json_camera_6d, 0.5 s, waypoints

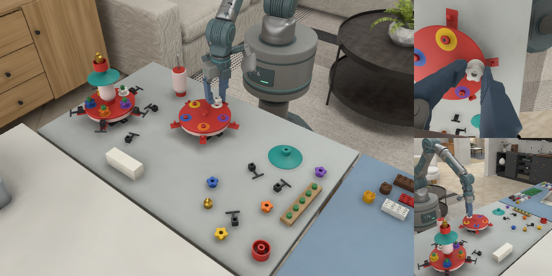R 49 -145 1356, 3 75 66, 89 -32 32, 33. Base. Camera 1640, -3 -74 -67
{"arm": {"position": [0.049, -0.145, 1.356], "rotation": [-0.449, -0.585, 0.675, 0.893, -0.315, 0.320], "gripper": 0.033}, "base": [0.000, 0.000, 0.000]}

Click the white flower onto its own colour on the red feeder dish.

{"arm": {"position": [0.050, -0.136, 1.365], "rotation": [-0.448, -0.584, 0.677, 0.894, -0.314, 0.320], "gripper": 0.023}, "base": [0.000, 0.000, 0.000]}
